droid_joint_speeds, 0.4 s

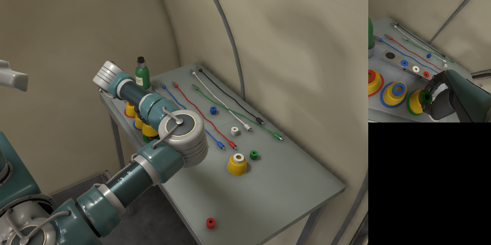R joints 101 2 -93 94 -115 100 -71, 514 141 93, 1 1 -100, 94 -34 1, 24, tips 16 28 124, 24 67 125, 7 67 125, -10 43 56, -22 42 51. Torso joints 625. Base. Camera 76 -530 794, 49 56 -67, 75 -66 0

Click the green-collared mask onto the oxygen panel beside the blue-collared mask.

[-0.03, 0.06, -0.05, 0.11, -0.09, -0.04, 0.09, 0.90, 0.000, 0.000, 0.000, 0.000, -0.002, -0.002, 0.000, 0.000, 0.000, 0.000, 0.000, 0.000, 0.000, 0.000, 0.000, 0.000, 0.000, 0.000, 0.000]
